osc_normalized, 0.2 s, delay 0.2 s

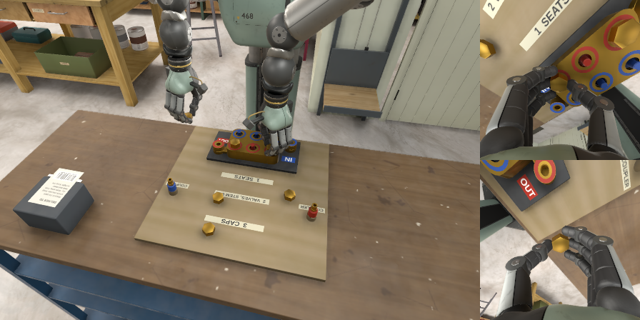R 386 -185 121, 4 -2 -100, 90 -43 5, 22, tips 0 -20 145, 23 12 145, 0 20 147, -23 13 145. L 418 76 74, 0 -1 -100, -71 -70 1, 23, tips 0 19 145, 23 -13 145, 0 -21 147, -23 -13 145. Base. Camera 1013 140 618, -68 -18 -71, -24 97 -2

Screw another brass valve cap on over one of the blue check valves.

[0.000, 0.000, 0.000, 0.000, 0.000, 0.000, 0.88, 0.000, 0.000, 0.000, 0.000, 0.000, 0.000, 0.000, 0.000, 0.000, 0.000, 0.000, 0.000, 0.006, 0.002, 0.000, 0.000, -0.003, -0.018, 0.61, 0.000, 0.031, 0.006, 0.000, 0.000, 0.000, 0.000, -0.031, 0.006, 0.000, -0.007, 0.000, 0.000, 0.000, 0.000]
